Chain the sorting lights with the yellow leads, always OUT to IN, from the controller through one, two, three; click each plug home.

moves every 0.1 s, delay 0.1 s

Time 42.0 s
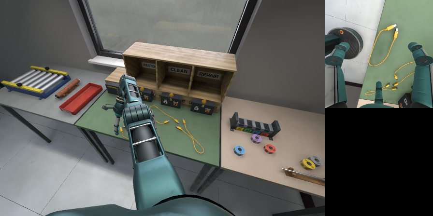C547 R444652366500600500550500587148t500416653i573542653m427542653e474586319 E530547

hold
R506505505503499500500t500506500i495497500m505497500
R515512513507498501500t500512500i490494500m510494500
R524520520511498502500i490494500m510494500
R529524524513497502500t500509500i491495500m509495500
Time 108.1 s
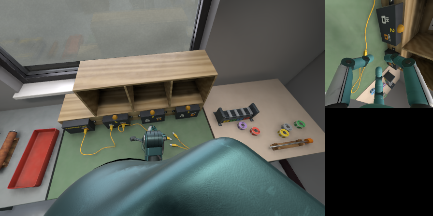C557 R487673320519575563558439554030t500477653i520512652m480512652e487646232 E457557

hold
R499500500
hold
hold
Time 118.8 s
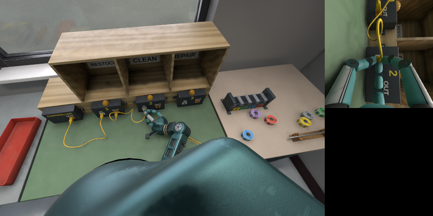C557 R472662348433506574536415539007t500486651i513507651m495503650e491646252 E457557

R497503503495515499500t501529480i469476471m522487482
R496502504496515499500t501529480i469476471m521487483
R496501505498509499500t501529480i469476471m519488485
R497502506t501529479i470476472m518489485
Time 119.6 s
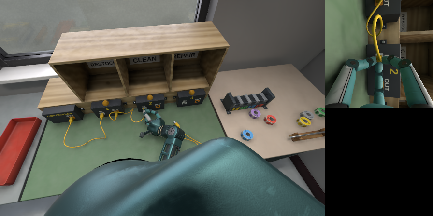C557 R472663350447510584542417536004t500487651i513507650m497501648e487646246 E457557

Rt502528481i470475472
Rt501524485i473479477m514492490
R498501504t501511494i488490492m506496496
R499501502t500499500i500500501m499500500
R499500501498500500500t500499500i501500500
Rt500499500i501501500m498501500
R499499500498500499500t500499499m498501500
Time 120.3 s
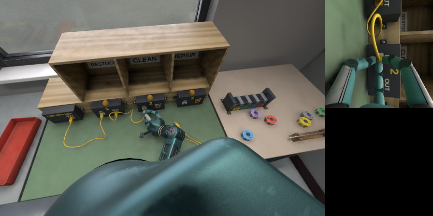C557 R472663349447511584542417537007t500485651i514508651m497502648e487646245 E457557

R499499499498501499500
R498499495498502499500
R498500491499503499500
R497501488499504499500t500501500
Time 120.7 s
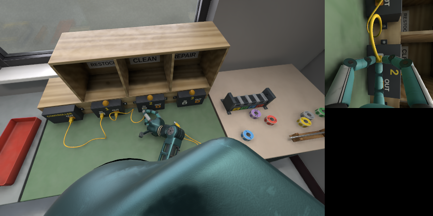C557 R471662348448514584541418539010t500483651i515508651m495503648e487646244 E457557

R497500487499504499500t500498501m496502503
R497500489499503498500t500506498i489494495m506496497
R498500492500503499500t500503499i494497498m503499499
R499500496t500501500i497499499m502499499
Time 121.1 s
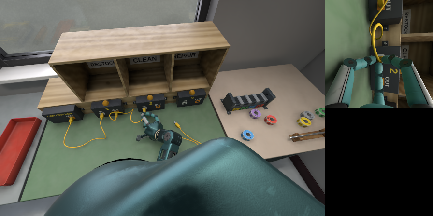C557 R471663344453517587542417538010t500483651i513507650m493504650e485646238 E457557

R500501498t500500501i500500501m501500500
Rt500501500i498499499m502499499
R500500500t500499502i502501503m497501503
Rt500501502i501500503m498501504
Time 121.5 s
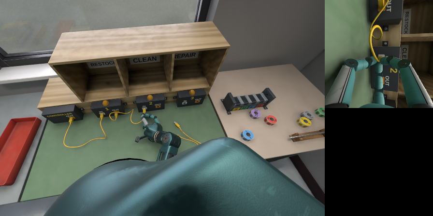C557 R470663342455516588542417537004t500486650i510506650m495503649e484646236 E457557

Rm499501503
Rt500504501i497498501m502499501
Rt500505500i496498500m504498500
Rt500505500i495497500m501500500
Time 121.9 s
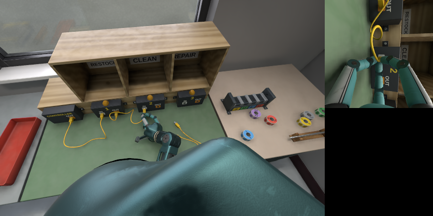C557 R470663342455516588542417537005t500487652i511506653m493504653e484646236 E457557

Rt500506500i495497500
Rt500506499i494497499
Rt500508499i493496499
R500500503t500509495i489494494m509495495
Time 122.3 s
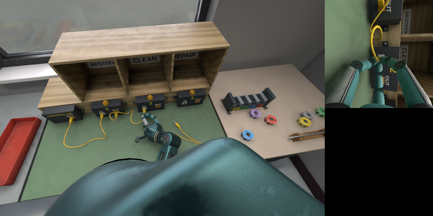C557 R470663342454516588542417537002t500490654i509505654m493504653e484646236 E457557

R501499505499500499500t500510495m510494495
R502498507i489493493
R501498509
R500499511
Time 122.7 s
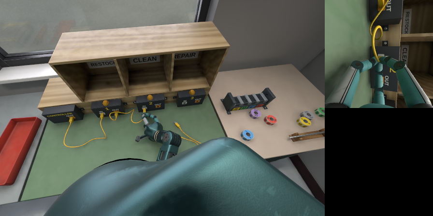C557 R471662343454517587541417538000t500491654i508505654m496502652e484646237 E457557

R499499511
R499499512
R498499514
R498498516501501500500
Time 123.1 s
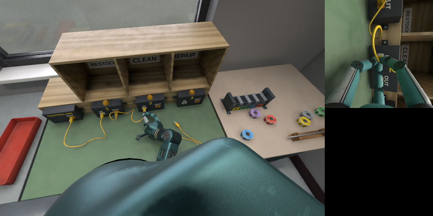C557 R471662345454518587541418539000t500491654i508505654m496502652e485646240 E457557

R497498518
R497498518
R497498518
hold
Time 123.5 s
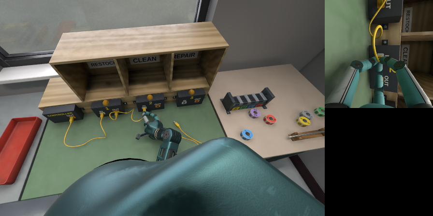C557 R471662346454518587541418539000t500491654i508505654m496502652e485647242 E457557

hold
R498498515
R498499512
R498499509
R499499505
R499499503
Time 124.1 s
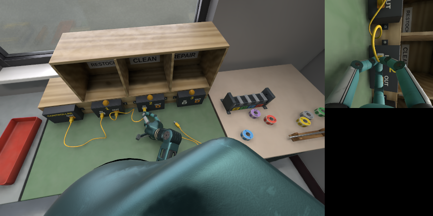C557 R471662345454518587542418539000t500491654i508505654m496502652e485646240 E457557

R500500501
R500500500
hold
hold
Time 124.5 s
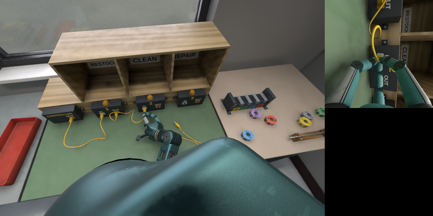C557 R472662343455517588542417538000t500491654i508505654m496502652e485646238 E457557

R500500501499500500500t500508496i491495495m506497497
R500499502498500500500t500500498i499499497m497501499
R500499502498500500500t500491498i507504498m489507500
R500499501498500500500t500488499i510506499m485508501
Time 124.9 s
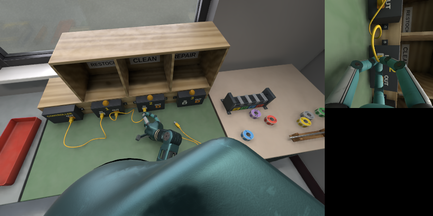C557 R472662344455519587542418539000t500490653i509505653m496502651e485646238 E457557

R501499500498500499500t500489499i511506499m487508501
R503499499498500499500t500499500i502501500m497502501
R507499497t500498500i503502500m496502500
R511499496t500498500i503502500m497502500
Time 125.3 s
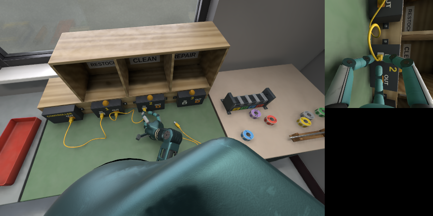C557 R472661344455522587541419542023t500480652i517510652m483510653e485646239 E457557

R514497494t500496500
R516495493
R517490492
R516484492500499499500
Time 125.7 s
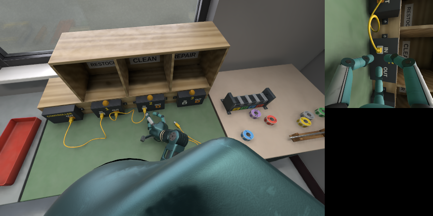C557 R478660341455522587541419542030t500477652i520512652m480511652e485646239 E457557

R515482491502496497500
R515484491505493494500
R515491492508489490500
R515497492511485486500
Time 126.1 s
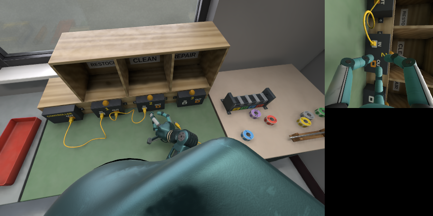C557 R485653337450521584532414540031t500476652i521512652m480512652e486646242 E457557

R515502492512483485500
R515503492513482484500
R515504491513482483500
R515504491513482483500
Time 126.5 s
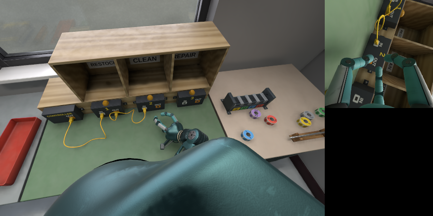C557 R492653333434519573502404528031t500476652i521512652m480512652e490646247 E457557

R515504492513481483500
R515504492513481483500
R514503492513482483500
R514503491513482483500
